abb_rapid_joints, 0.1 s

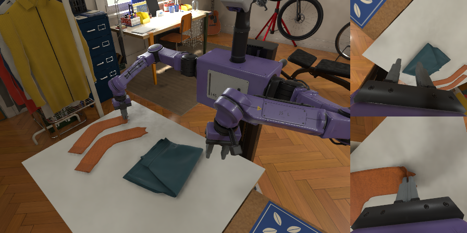R joints 95 104 75 114 -66 -97 -25, 358 -503 822, 0 0 -100, -91 42 0, 3. L joints 110 51 90 107 -30 -113 -45, 460 158 1033, 0 -17 -99, 63 -77 13, 40. Torso joints 681. Base. Camera 904 400 1567, -58 -54 -60, -65 76 -5
T_ROB_R: MoveAbsJ [94.6,104.2,75.2,114.2,-65.8,-97.1,-24.8], vmax, fine, tool0;
T_ROB_R: g_MoveTo 3.2;
T_ROB_L: MoveAbsJ [110.1,51.4,89.9,107.3,-30.4,-113.5,-45.5], vmax, fine, tool0;
T_ROB_L: g_MoveTo 39.9;
Set_torso [680.6];
Set_base [0.0,0.0,0.0];

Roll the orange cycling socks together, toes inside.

T_ROB_R: MoveAbsJ [96.2,102.6,78.5,113.6,-63.3,-102.2,-23.2], vmax, fine, tool0;
T_ROB_R: g_MoveTo 0.0;
